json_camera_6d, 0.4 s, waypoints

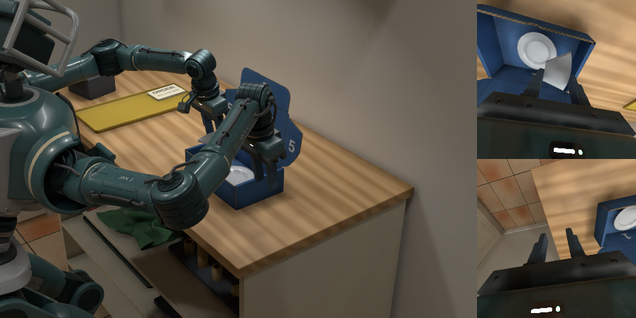R 60 46 1520, 14 81 57, -60 -39 70, 37. L -59 -65 1811, 16 79 59, -59 -40 70, 47. Base. Camera 964, 0 -87 -50
{"right": {"position": [0.060, 0.046, 1.520], "rotation": [-0.790, 0.437, -0.430, -0.598, -0.394, 0.698], "gripper": 0.037}, "left": {"position": [-0.059, -0.065, 1.811], "rotation": [-0.792, 0.462, -0.400, -0.589, -0.402, 0.701], "gripper": 0.047}, "base": [0.000, 0.000, 0.000]}

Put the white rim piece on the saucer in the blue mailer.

{"right": {"position": [0.060, 0.046, 1.520], "rotation": [-0.790, 0.438, -0.430, -0.598, -0.395, 0.697], "gripper": 0.037}, "left": {"position": [-0.011, -0.032, 1.792], "rotation": [-0.789, 0.470, -0.397, -0.590, -0.399, 0.702], "gripper": 0.040}, "base": [0.000, 0.000, 0.000]}
